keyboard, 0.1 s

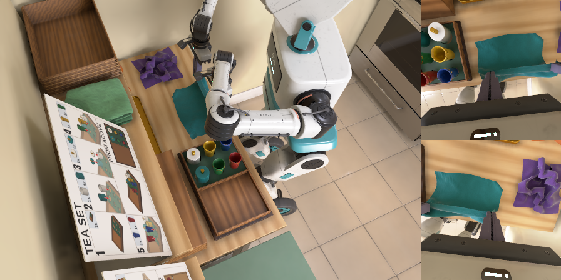R -31 1115 959, -9 99 -5, -40 1 92, 2. L 44 1113 789, -8 100 -4, -40 0 91, 2. Base. Camera 1230, 2 87 49, 100 -3 0

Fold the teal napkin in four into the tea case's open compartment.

R> d1 w1 L> d1 w1 x2
